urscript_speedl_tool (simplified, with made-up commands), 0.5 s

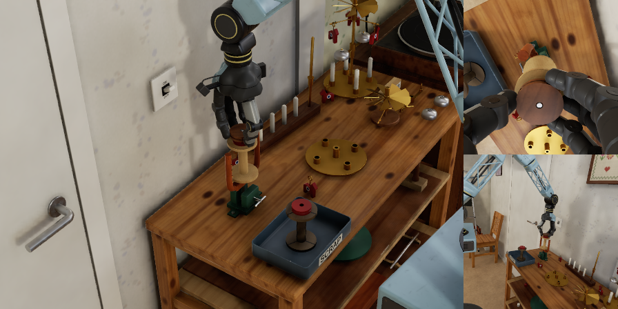R -22 999 1448, 0 100 0, -47 0 88, 49, tips 0 -38 176, 30 14 179, 0 34 178, -30 19 179. Camera 1223, -3 59 80, 100 4 0

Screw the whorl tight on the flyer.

speedl(in_tool([-0.001, 0.000, 0.000, 0.00, 0.00, 1.74]), a=5)
rq_move(198)
set_thumb([0.000, 0.000, 0.000])
set_index([0.000, 0.000, 0.000])
set_middle([0.000, 0.000, 0.000])
set_ring([0.000, 0.000, 0.000])
